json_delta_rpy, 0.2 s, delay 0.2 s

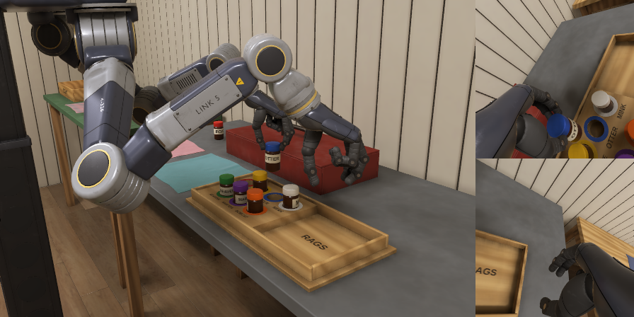R 332 -562 203, 0 0 -100, 92 -39 0, 42, tips 15 18 124, 24 76 125, 6 76 125, -10 40 66, -21 39 60. L 458 -233 160, 0 0 -100, -82 57 0, 29, tips 15 -25 124, 24 -69 126, 6 -69 125, -10 -43 56, -22 -42 51. Base. Camera -177 -1068 474, 51 80 -32, 84 -55 -4

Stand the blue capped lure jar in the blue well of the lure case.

{"left": {"position": {"x": -2.1, "y": -3.1, "z": -18.3}, "rotation": {"roll": 0.5, "pitch": 0.1, "yaw": -0.4}, "grip": 0.15}}
